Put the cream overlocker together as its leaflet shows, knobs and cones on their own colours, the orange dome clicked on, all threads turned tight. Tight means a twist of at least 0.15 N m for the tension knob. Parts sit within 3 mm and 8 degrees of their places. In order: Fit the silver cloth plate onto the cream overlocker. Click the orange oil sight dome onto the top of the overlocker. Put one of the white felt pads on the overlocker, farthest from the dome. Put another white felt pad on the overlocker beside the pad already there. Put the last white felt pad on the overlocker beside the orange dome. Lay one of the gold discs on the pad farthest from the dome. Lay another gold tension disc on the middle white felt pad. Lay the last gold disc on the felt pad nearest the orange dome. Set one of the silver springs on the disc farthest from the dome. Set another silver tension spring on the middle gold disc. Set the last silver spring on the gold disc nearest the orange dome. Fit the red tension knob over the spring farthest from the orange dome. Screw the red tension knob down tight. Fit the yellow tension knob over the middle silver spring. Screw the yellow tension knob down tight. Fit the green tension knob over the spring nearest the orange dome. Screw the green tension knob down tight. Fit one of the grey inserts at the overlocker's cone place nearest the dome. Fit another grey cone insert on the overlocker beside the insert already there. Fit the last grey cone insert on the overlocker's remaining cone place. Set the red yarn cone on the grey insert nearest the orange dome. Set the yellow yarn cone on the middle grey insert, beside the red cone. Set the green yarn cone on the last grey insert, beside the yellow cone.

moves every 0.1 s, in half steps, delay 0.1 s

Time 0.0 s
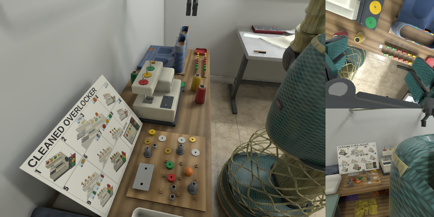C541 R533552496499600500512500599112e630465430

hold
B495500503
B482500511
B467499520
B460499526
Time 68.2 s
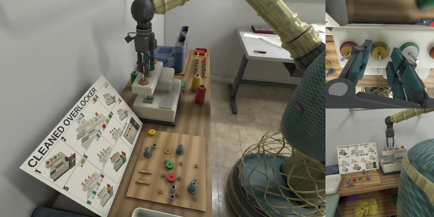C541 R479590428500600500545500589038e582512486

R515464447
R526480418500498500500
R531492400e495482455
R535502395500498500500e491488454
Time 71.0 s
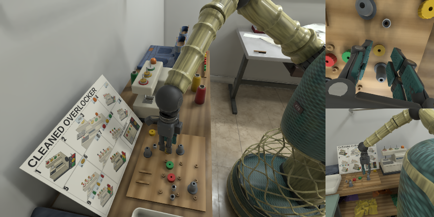C541 R502641354501600500539500592038e564524438

R502534501e490520498
R499524502e494512498
R500512500e497506498
hold
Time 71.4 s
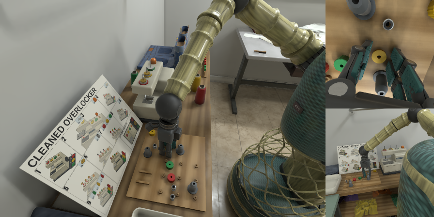C541 R502647355500600500539500592038e563527438

hold
R500500500500500500483
hold
hold
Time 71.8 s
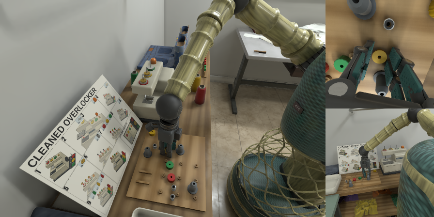C541 R502647354500600500539500592024e563527438

hold
R500490500
R500472500
R501446506
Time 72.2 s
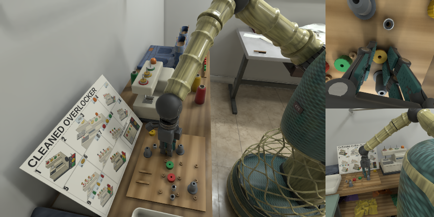C541 R502644355500600500539500592024e564526438

R502424514e522464525
R504410529e527456541
R505406545500502500500e532452552
R505404559e538450561
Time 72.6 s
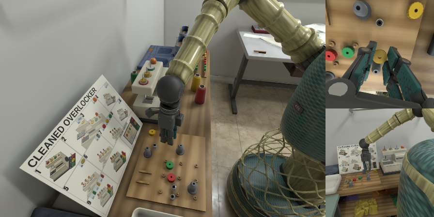C541 R503626361500600500539500592024e570516446

R508408569e540454565
R507412573501502498500e542456566
R507414573e545460565
R508414576500502500500e545464565
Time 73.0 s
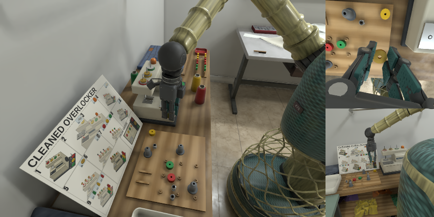C541 R504607376500600500541500591024e579507460

R506416578500502500500e546468564
R499422582e540476562
R490434588501502498500e534486560
R478446597501504498500e529494560
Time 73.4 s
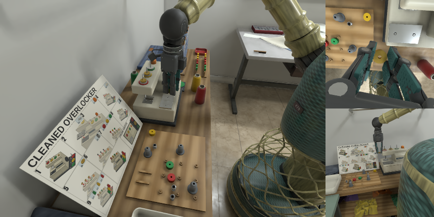C541 R504590393500600499542501591024e588501475

R469460603e521504557
R462472603e513512551
R456484601503502500500e507518546
R449492601e500522542
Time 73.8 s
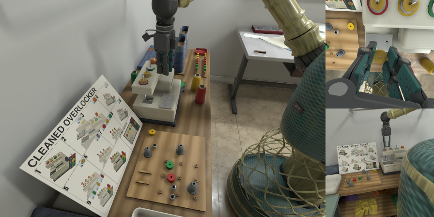C541 R496584415500600500543500590024e591504486

R448498603502502501500e495524538
R449502596500502500500e494526533
R454502590500502500500e493526527
R461504573e492522521
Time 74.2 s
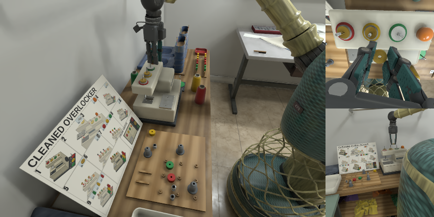C541 R485584436500600499545500590024e590509494

R473506552e494516515
R486508527e495510507
R494508508e498504503
R498508499e497502500
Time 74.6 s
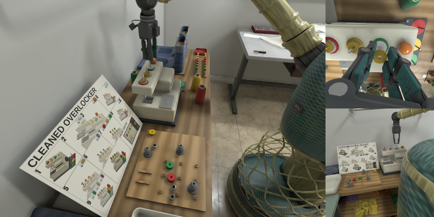C541 R481585444500600499545500589024e588512496

hold
hold
hold
R503502500
R502506501
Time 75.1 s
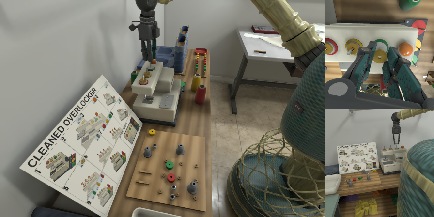C541 R481586444500600500545500589024e588512496

R500510500
R500512500
R501518498
R501524498
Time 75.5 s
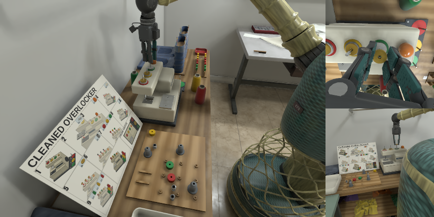C541 R481588444500600500545500589024e588513497

R500530500
R500530500
R501524498
R501518498
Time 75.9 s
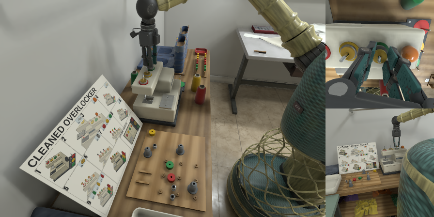C541 R482595444500600500545500589024e587514497

Re497508505
R500502500
hold
hold
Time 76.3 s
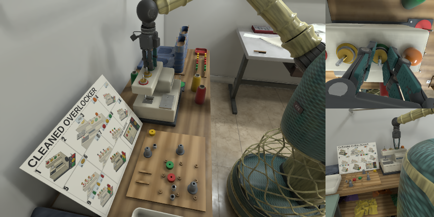C541 R481597444500600500545500589024e586515497

R501500498500500500511
hold
hold
hold
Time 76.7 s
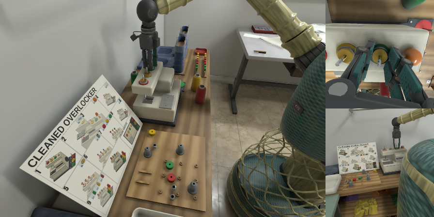C541 R482597444500600500545500589035e586515498

R500496500
R500480500
R501464498
R501450496
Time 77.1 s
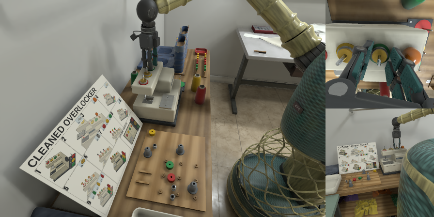C541 R482594444500600500545500589035e587514497

R501446488
R502454465e501484478
R503470436e492486465
R506484411e486486451
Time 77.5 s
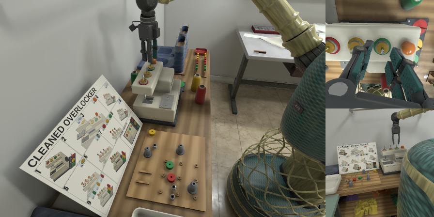C541 R482584439500600499545500589035e588510492

R507490395e481486443
R508498391e479490439
R507504393e478492438
R509508394e479494436
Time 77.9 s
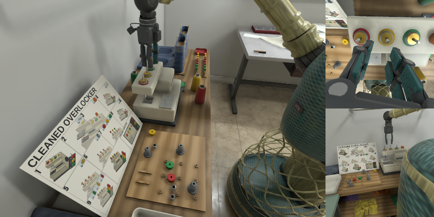C541 R484583417500600500545500589035e583508479

R509508394e479496436
R509512394e478502433
R509518394e477504432
R509528396e475508434
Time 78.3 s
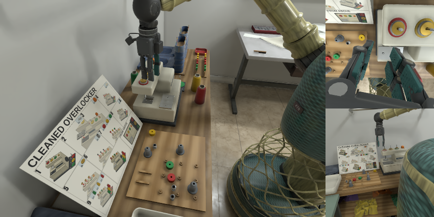C541 R486585394500600500545500589035e579508464

R507536400e475512434
R507550407e474520436
R506562414e473524442
R507574427e472530449
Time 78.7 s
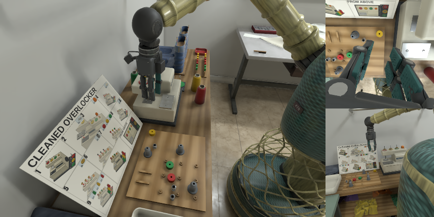C541 R487594374500600500545500589035e573511450

R506584439e472534456
R503596453e471538465
R504600466e472538473
R504596481e474540482
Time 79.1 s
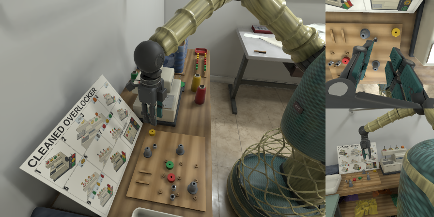C541 R488613361500600500545500589035e567519442

R501588491e478538487
R500566497e483528493
R501544498e488518496
R503520500e496508499
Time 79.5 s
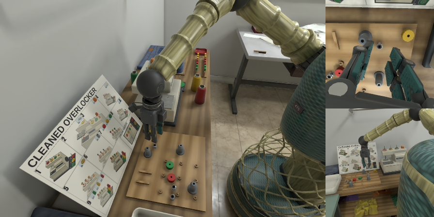C541 R488630359500600500545500589035e564526440

Re498502499
hold
hold
R500520500500502500491
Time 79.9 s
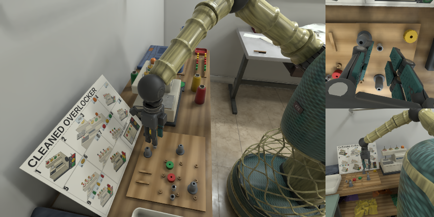C541 R488632359500600500545500589035e563526440

R499540502
R500550500e486526495
R498544499e487524498
R500534500e491518496
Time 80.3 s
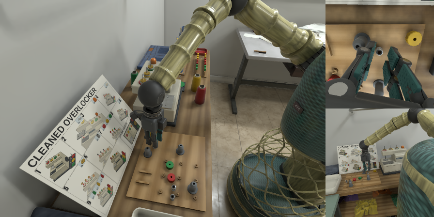C541 R488640359500600500545500589026e561530439

R500522500e495510497
R501512498e498506499
Re498502499
hold
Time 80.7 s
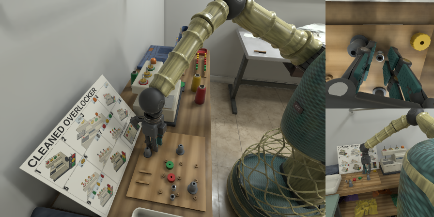C541 R488644359500600500545500589026e560532438

hold
R502500501500500500484
hold
hold
